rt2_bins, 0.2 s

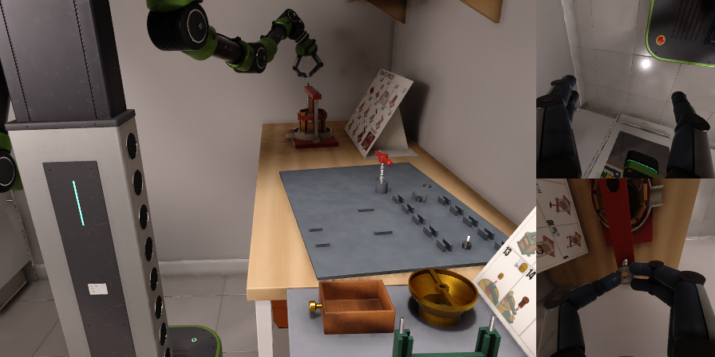R 711 -604 1128, 4 -5 -100, -2 100 -5, 10, tips 0 -14 128, 12 13 131, -12 13 131. L 191 220 746, 30 0 -95, -95 0 -30, 126, tips 0 75 145, 12 -74 147, -12 -74 147. Base. Camera -1022 -465 1339, 93 2 -36, 1 -100 -4

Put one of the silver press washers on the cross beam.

0 128 127 124 128 131 129 255 128 128 128 128 128 128 128 128 128 128 128 128 128 128 128 0 128 128 128 128 128 128 128 128 128 128 128 128
